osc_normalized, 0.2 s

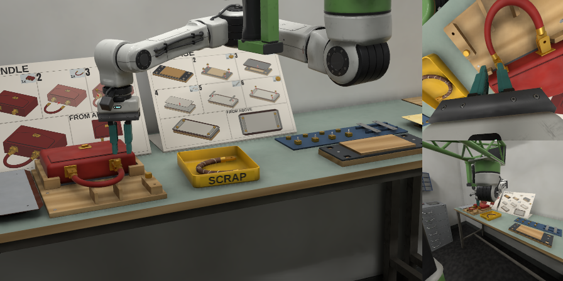R 701 403 85, 0 0 -100, 51 86 0, 22. Base. Camera -758 1048 563, 82 -50 -28, -53 -85 -4

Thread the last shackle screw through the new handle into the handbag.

[-0.071, -0.044, 0.000, 0.002, -0.003, 0.639, 0.52, 0.000, 0.000, 0.000]
